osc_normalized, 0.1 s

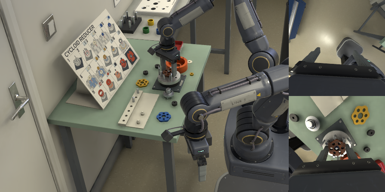R 471 -193 65, 0 0 -100, 86 -51 0, 56. L 202 461 200, 0 0 -100, 47 -88 0, 110. Base. Camera -10 1367 1186, 29 -74 -61, -95 -30 -9

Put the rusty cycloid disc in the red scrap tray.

[-0.001, 0.000, 0.072, 0.000, 0.000, 0.000, 0.17, 0.000, 0.000, 0.000, 0.000, 0.000, 0.000, -1.00, 0.000, 0.000, 0.000]
